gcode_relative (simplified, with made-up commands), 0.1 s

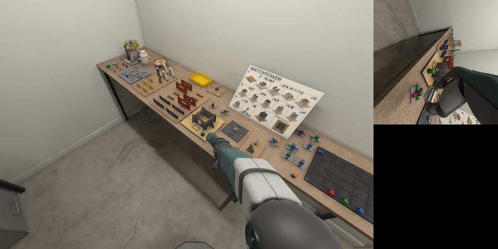R 101 676 81, 50 38 -78, -62 79 -1, 18, tips 15 23 124, 15 69 125, 6 45 63. Base. Head 91 50. Camera -61 250 732, -1 64 -77, 100 1 0

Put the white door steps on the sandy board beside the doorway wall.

G91 G1 X-12.4 Y18.0 Z1.4 A-0.1 B0.2 C0.8 S3.2
